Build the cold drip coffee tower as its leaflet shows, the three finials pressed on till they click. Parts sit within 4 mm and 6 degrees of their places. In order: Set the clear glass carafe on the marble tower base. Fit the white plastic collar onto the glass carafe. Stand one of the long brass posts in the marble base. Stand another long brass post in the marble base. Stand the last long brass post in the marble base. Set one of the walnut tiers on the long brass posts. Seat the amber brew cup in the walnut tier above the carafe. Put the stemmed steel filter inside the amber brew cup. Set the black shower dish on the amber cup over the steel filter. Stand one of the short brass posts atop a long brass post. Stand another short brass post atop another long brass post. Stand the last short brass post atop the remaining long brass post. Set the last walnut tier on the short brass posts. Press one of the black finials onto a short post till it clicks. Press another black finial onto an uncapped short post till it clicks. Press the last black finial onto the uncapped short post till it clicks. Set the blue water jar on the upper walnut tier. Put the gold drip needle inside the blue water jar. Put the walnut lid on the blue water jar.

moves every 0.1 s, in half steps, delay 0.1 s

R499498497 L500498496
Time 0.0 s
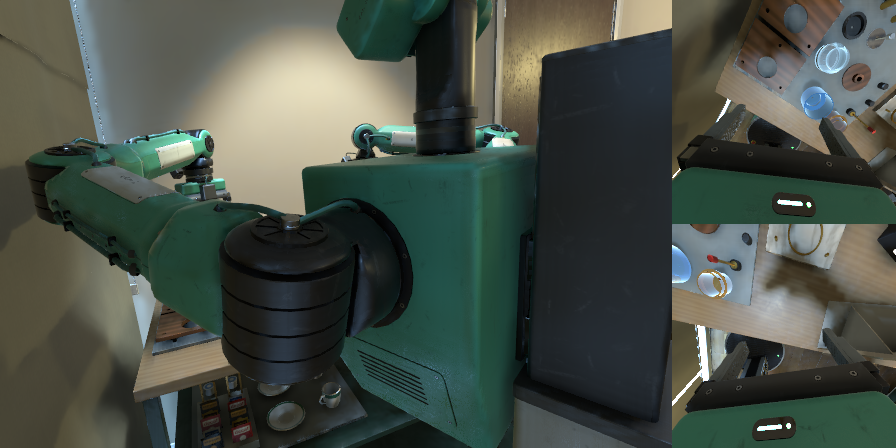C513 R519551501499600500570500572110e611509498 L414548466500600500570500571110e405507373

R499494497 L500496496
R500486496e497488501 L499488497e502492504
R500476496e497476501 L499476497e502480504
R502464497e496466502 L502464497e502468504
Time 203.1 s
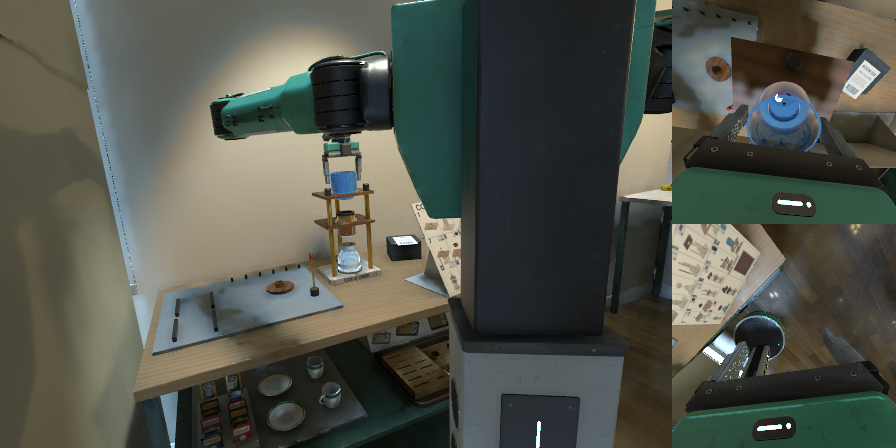C513 R672500489500600501599500483110e721460412 L504531545500600499593500536103e432478485

L499448496e504474502
Re498498504 L497438494
L491438487500500500460e495482494
L481452471500500500460e486490485
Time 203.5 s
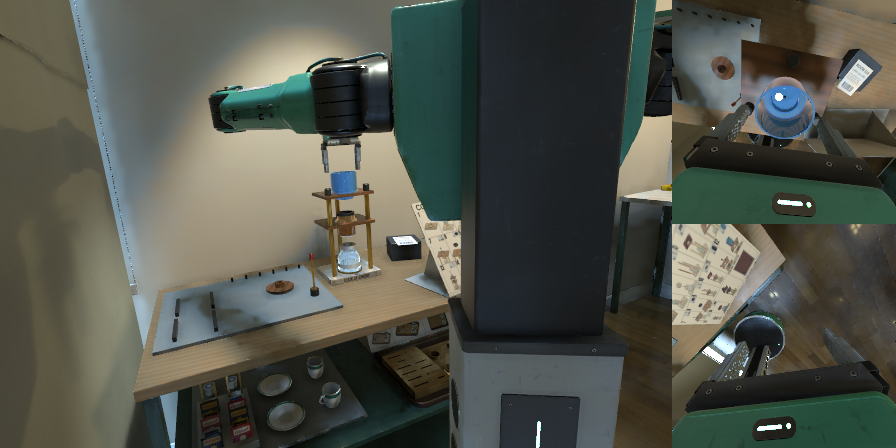C513 R672500489500600501599500484110e721460412 L503520545500600500593500536103e432474484

L466476452500500500460
L454486436500500500460
L447494426500500500474
L447498423
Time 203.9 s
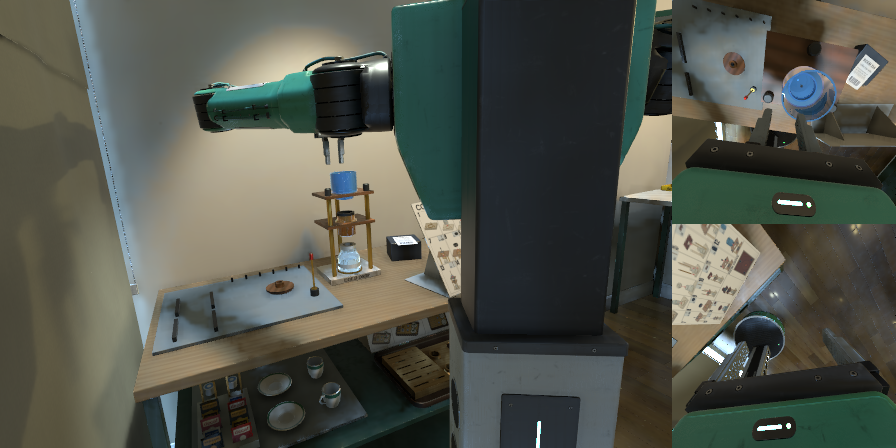C513 R672500489500600501599500484110e721460412 L496515534500600500593500536030e426473477

L454500431499498499500
L465504445
L473516460
L481532471
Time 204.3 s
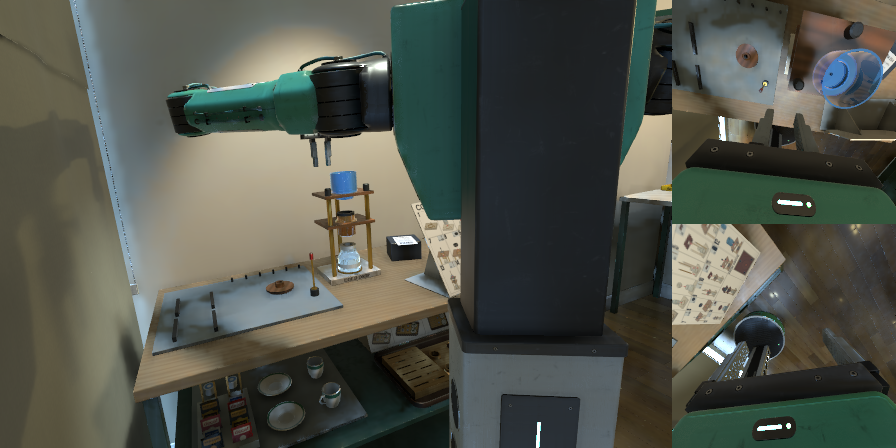C513 R672500488500600501599500483110e721460412 L487516521500600500593500537030e416475464

L482554475
L481576471
L477592467e483514461
L476600462
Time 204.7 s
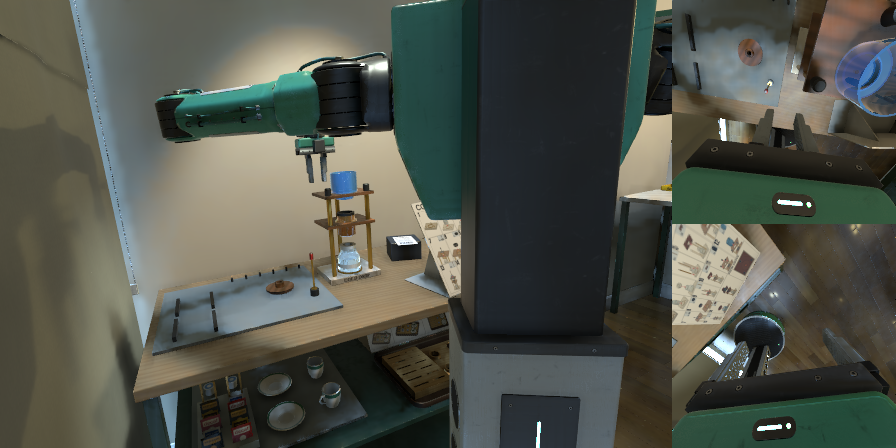C513 R672500489500600501599500484110e721460412 L483529515500600499593500537030e412479456

L476602462
L474604464
L478602468
L482598473
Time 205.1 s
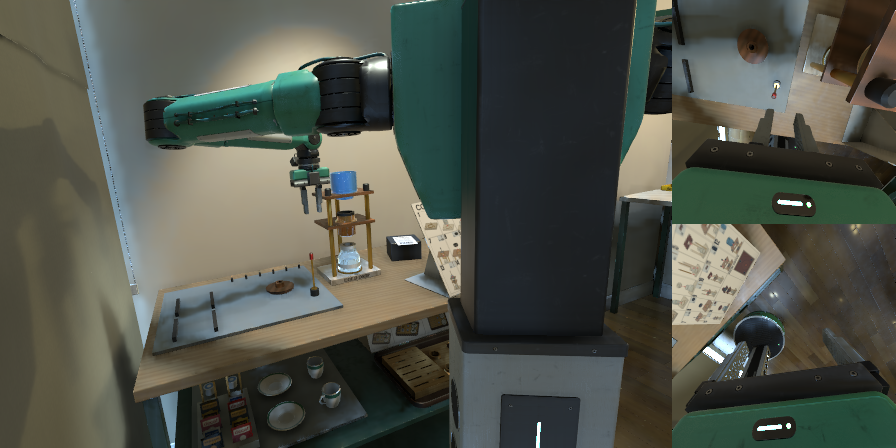C513 R672500489500600501599500483110e721460412 L478551508500600499593500537030e408482448

L487588480
L489574486
L496556490
L497538491
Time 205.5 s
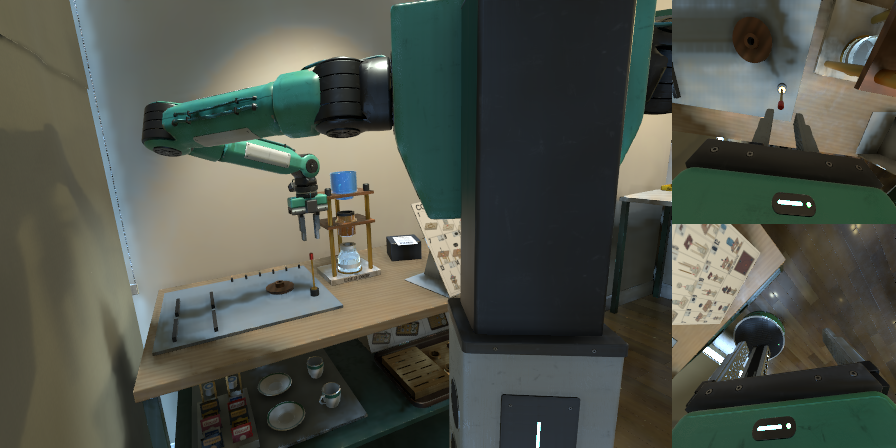C513 R672500489500600501599500483110e721459412 L475570505501600499593500537030e408485446

L499520496
hold
hold
hold
L497516497
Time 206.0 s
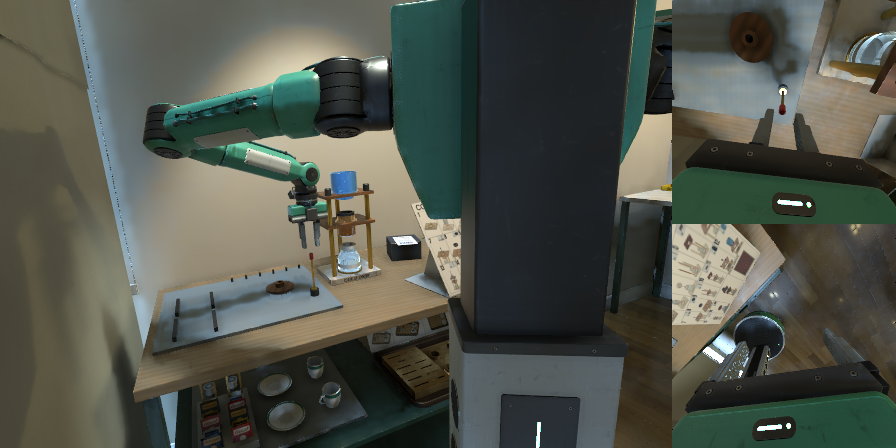C513 R672500489500600501599500484110e721459412 L475574504501600499593500537030e408486447

L496534496
L497546494
L499548496503502500500e509504522
L500538497e508506517
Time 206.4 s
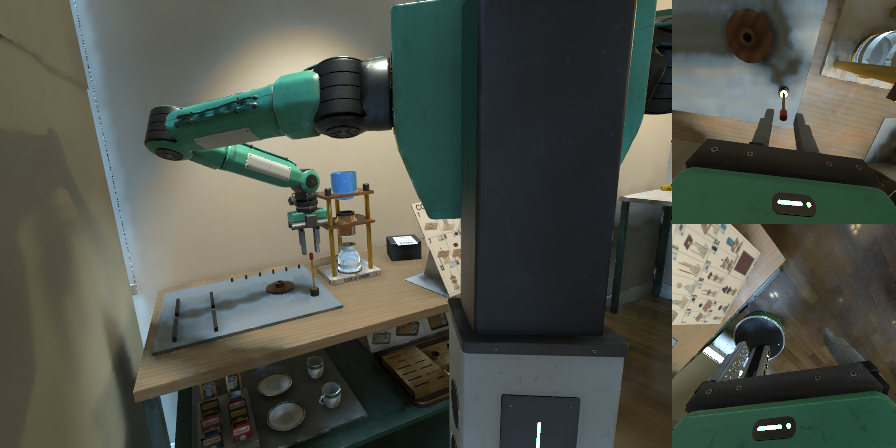C513 R672500489500600501599500483110e721459412 L474580504501600499593499537030e409488449

L500524500e507508513
hold
L500502497
hold
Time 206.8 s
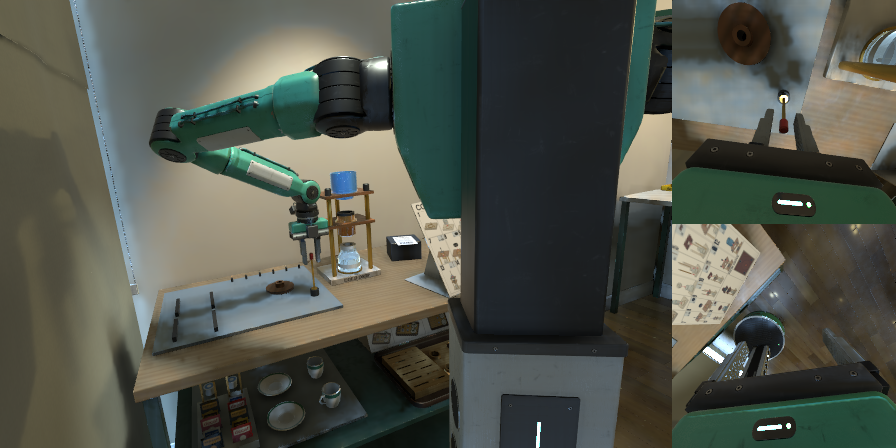C513 R672500489500600501599500484110e721459412 L474586504501600500593499536030e410488451

L499498499500500500470
L500498500
hold
hold
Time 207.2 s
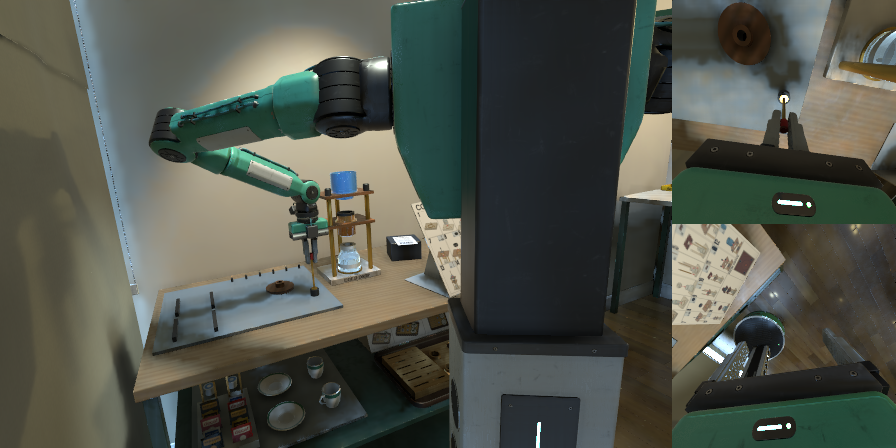C513 R672500489500600501599500483110e721459412 L474586504501600500593499536011e410488451

L500498497
L500494497
L499484499
L499470499
L501450499
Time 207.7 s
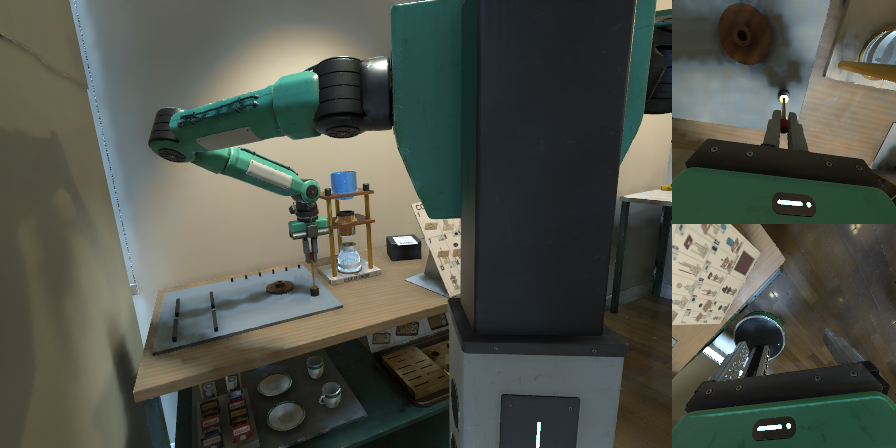C513 R672500489500600501599500483110e721459412 L474585504501600500593499536011e409488450

L503432500
L503414503
L508398509
L511388515
